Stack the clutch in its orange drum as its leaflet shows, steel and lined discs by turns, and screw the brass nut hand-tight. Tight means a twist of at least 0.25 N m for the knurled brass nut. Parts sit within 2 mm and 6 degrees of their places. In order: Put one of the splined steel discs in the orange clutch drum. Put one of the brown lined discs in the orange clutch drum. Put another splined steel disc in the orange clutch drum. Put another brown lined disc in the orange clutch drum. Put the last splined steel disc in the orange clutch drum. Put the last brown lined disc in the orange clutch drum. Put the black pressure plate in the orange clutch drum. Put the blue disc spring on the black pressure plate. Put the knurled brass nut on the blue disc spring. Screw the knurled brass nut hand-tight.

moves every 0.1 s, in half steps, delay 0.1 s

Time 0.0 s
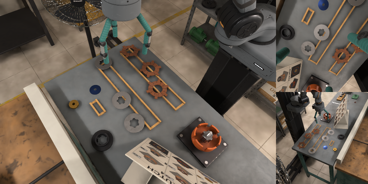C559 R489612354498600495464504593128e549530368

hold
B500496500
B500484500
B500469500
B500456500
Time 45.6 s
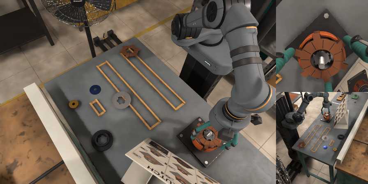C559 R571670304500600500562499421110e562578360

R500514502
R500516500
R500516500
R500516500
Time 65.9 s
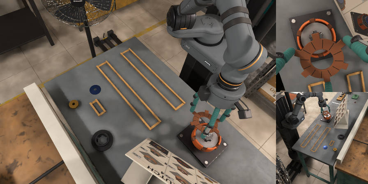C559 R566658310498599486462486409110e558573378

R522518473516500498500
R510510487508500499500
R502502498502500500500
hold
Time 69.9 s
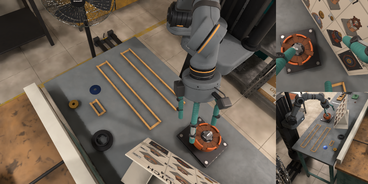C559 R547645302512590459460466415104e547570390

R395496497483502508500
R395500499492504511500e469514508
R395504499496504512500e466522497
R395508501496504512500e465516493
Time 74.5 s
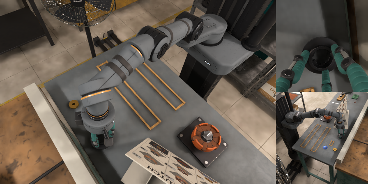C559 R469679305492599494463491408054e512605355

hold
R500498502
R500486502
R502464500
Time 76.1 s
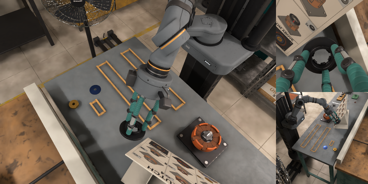C559 R503645303472585456455448427054e539569390

R609500497493508481500
R611502498495510481500
R611502499495510479500
R609504499499510480500
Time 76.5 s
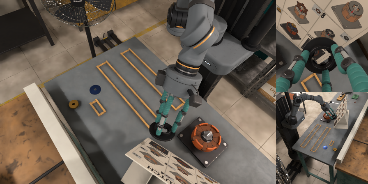C559 R527645303480586453443451434054e547566394

R609508499503510478500
R605512499515510480500
R599514502525510483500
R587516502532510488500
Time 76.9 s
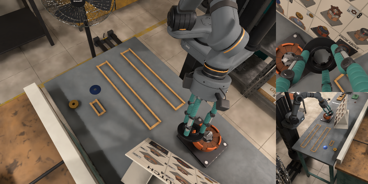C559 R551648303490591460431465437054e553566391

R572516502535510495500
R562518503535510499500
R554524504532508502500
R538528501526506504500
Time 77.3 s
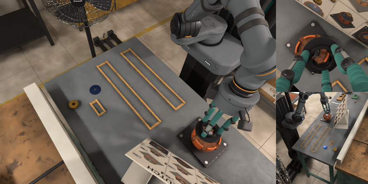C559 R566652304492599486425485436054e561569374

R524528501518504503500
R512518502
hold
hold
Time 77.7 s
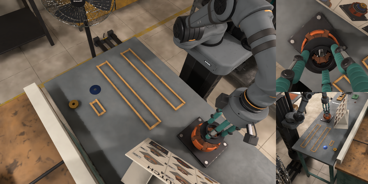C559 R571657304490599498424491436054e566574363

hold
hold
R498522500502498500500
R498542502
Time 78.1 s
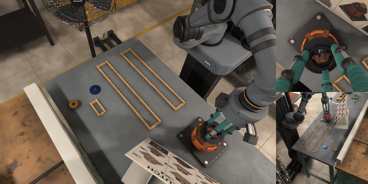C559 R571657304490599497424491436054e566574363

R498538500
R500522500
R500514502
R500512500
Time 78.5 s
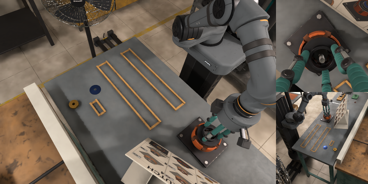C559 R571665304490599498424491435054e566576361

R500514500
R500514500
R500508500
R500504500500500500515
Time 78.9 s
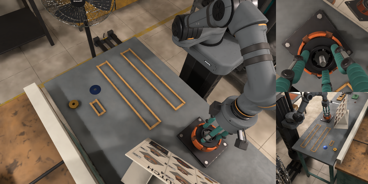C559 R571669304490599498424491435054e566577361

R500502500500500500507
hold
hold
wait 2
R500478502
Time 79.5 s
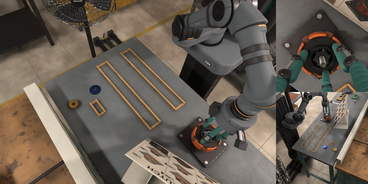C559 R571669304490599498424491435061e566577360

R495456503498500500500
R474446513490498499500
R452448524480496497500
R437460532472494498500
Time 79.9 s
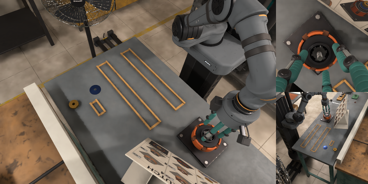C559 R569661305490599495425489435061e564574366

R431474533466494499506
R424484536467492503500
R418488539468492510500
R411492542474494513500
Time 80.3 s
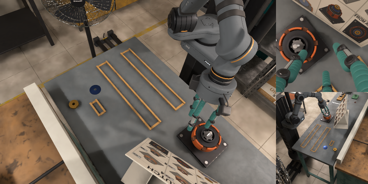C559 R553655312491595471428473436067e554566390

R409494546484494516500
R407496545494496517500
R407498545499496518500
R406500547506498517500
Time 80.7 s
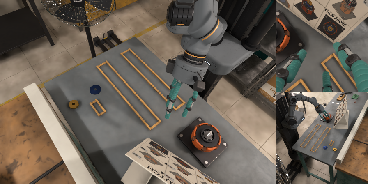C559 R533653322482588457435456438067e550563407

R406502549508498515500
R406502549510498516500
R406504549512498516500
R406506547512496516500
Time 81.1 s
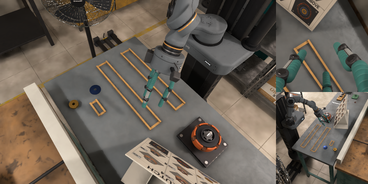C559 R513654332473588460442452434067e546562413

R408508548510496516500
R408508548512498514500
R408512550515498510500
R408516548518496503500
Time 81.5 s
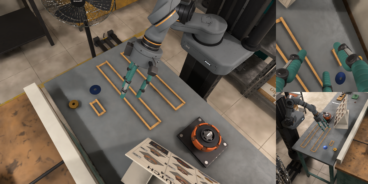C559 R492655343465588467450452428067e542563415

R410520548521496497500
R415524547524496489500
R421528545525496481500
R430532541523496477500
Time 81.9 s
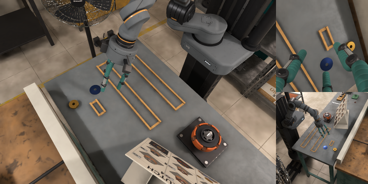C559 R470661355471594482450469419067e526569408

R438536536522494475500
R447544531518494472500
R454552526516496472500
R467554518511498481500
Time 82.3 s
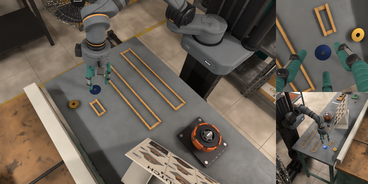C559 R459668362490599495450490414067e512578401

R482548510505500491500
R495526505
hold
hold
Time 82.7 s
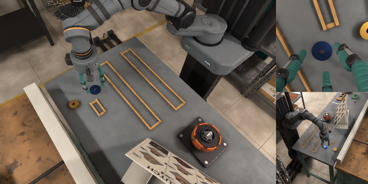C559 R454678365500600500450500414067e502588396

hold
R500526500
R500550500502500500500
R500548500
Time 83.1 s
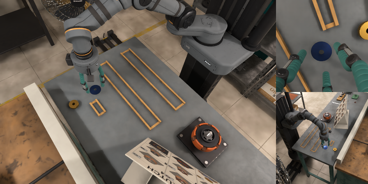C559 R454680365499600500450500414067e502588396

R498530500
R500512500e499510506
R500506500
hold
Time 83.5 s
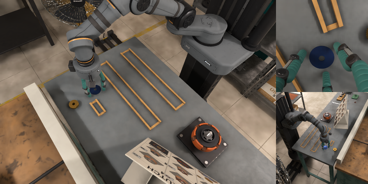C559 R454687365500600501450501414067e500592395

hold
R500500500
R500500500500500500477
hold
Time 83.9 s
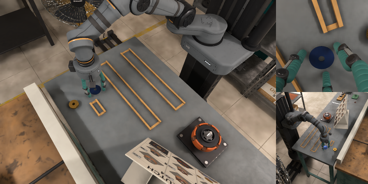C559 R454687365500600501450501413067e500592395

hold
hold
hold
hold
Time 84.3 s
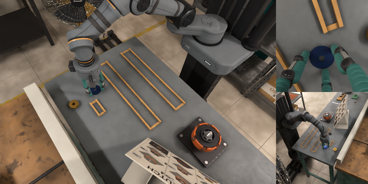C559 R454687365500600501450501413053e500592395

hold
hold
R500500500
R500494500
R500486500
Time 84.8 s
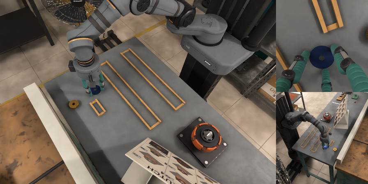C559 R454687365500600501450501413052e500592395

R500476500
R500472500
R500482500
R500494498
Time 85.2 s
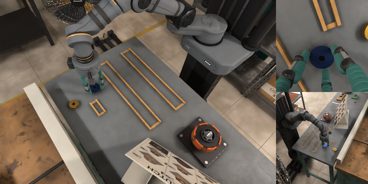C559 R454682365499600501450500413052e501590396

hold
R500500500
R500496500
R502476500
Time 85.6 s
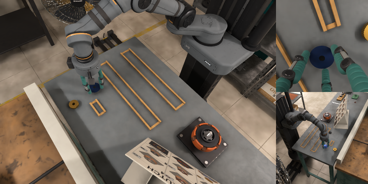C559 R454682365500600501450501413052e501590396

R506454497500500502500
R522434489495498507500
R535422479490498515500
R548428474487498522500
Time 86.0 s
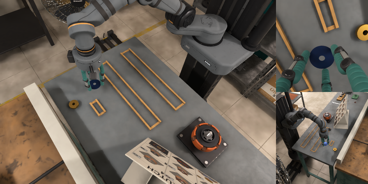C559 R457671363495600498451496413052e506584397

R555446469482498526500
R562462464478498525500
R566470461477498523500
R575476456475496521500
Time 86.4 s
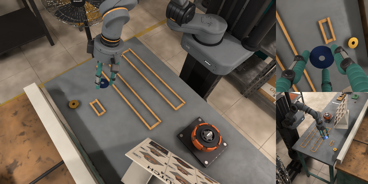C559 R469659356475595483455473415052e524570407

R583482453475494517500
R590488452479494509500
R592494448482494501500
R592500448489494494500
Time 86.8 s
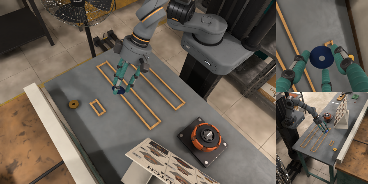C559 R488656345465587466463454420052e539563415

R592502450493494491500
R594500451493494489500e518504490
R594500451494494487500
R594502453494492487500
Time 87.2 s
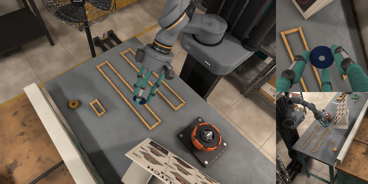C559 R509656334472587459463451421052e545562414

R592502448494492487500
R592502450495494489500
R594500453497494490500
R596502453502492486500
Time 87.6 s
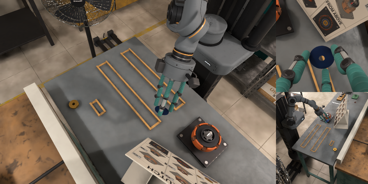C559 R529656323481587455463451421052e548563409

R594504453508492485500
R590504452518494484500
R589504456526496486500
R583506459530496488500
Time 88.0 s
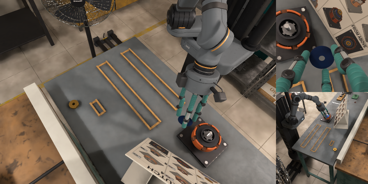C559 R550656313493593464462464415052e552564397

R573506466531496492500
R562506472533498495500
R556506478535498497500
R543508482529498498500
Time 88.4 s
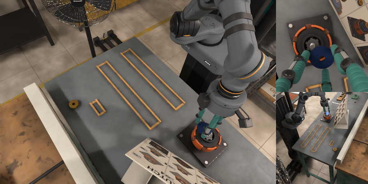C559 R565658306500599488462489408052e558569375

R530508486518500499500
R515504496508500499500
R504500501502500500500
hold
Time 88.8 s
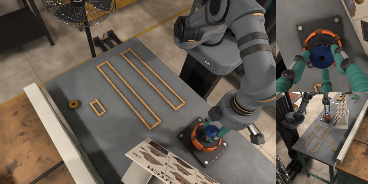C559 R571659304500600501463501407052e563574361

R498500500
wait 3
R498500500
hold
hold
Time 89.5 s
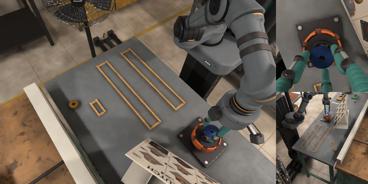C559 R571659304500600501463501407052e563574361

hold
R500506500500500502500
R500512502
R500510502
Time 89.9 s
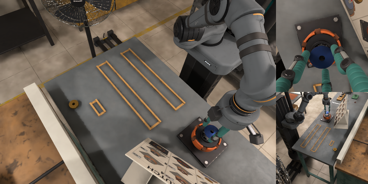C559 R571660304500600501463500407052e563574361

R500506500
R500508500
R500512500
R500516500
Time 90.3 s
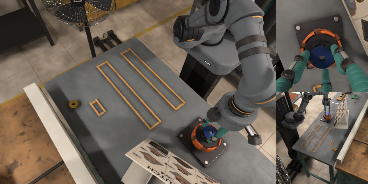C559 R570662304499600501463500407052e563575361

R500520500
R500520500498500500500
R500518500
R500512500
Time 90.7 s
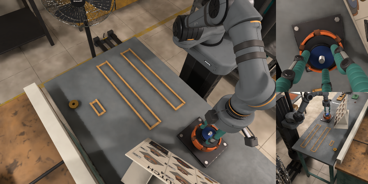C559 R570666304499600500463500407052e563576361

R500506500
R500502500
R500502500500500500514
R500502500500500500510
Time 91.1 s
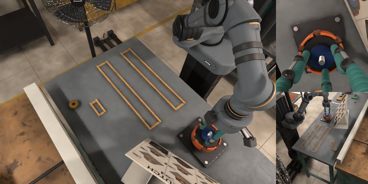C559 R570667304500600500463500407053e563576360

hold
hold
hold
hold
R496478501
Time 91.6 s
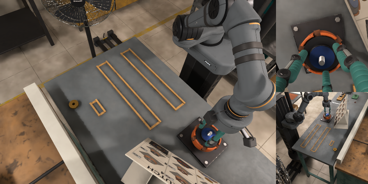C559 R570667304500600500463500407062e563576360

R487458504498498502500
R467454507486492502500
R444460510475486505500
R433468515469484508500
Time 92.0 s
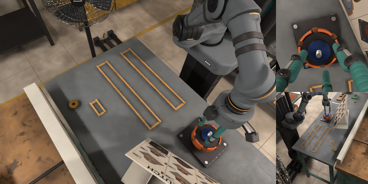C559 R567661304499600495465495406062e561573366

R434478513468484510493
R432486513472482512500
R427490514473482516500
R421490517477482521500
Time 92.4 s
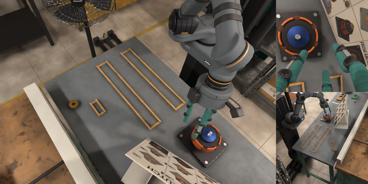C559 R552655307494596472479471407058e554566385

R414492520483480524500
R408494521488478527500
R400498522496478528500
R395498526504478527500
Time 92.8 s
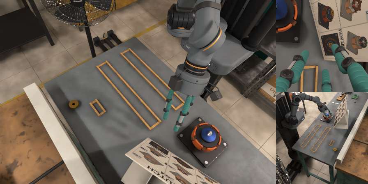C559 R533654312483588456500456410055e549564398

R395500528511478526500
R395502528513480526500
R395502528513480526500
R395504526515478524500
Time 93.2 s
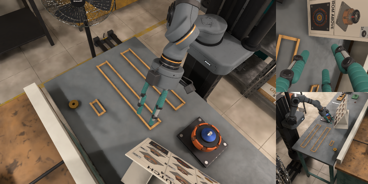C559 R510654317473587458524463410055e544564401

R395504526515478524500
R393508527515478522500
R395510528517478521500
R397514528520478517500
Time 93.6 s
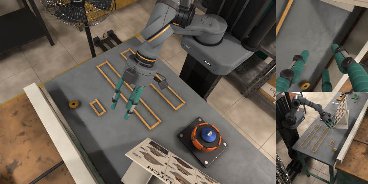C559 R487655323466586462545479413055e536567400

R399516528525478512500
R403520527528480504500
R408524523529480498500
R414528522527478492500
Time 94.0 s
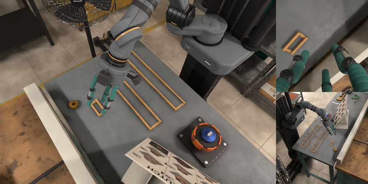C559 R465659330465589472560498420055e525573394

R420534521526480487500
R428544520525482483500
R437550517521484483500
R456552512514490488500
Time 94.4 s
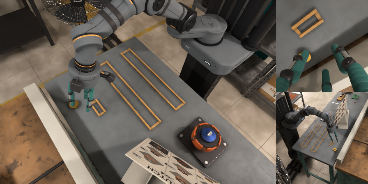C559 R447666335479597486572506431055e508587383

R475550507507496493500
R488530502
R494510501
hold
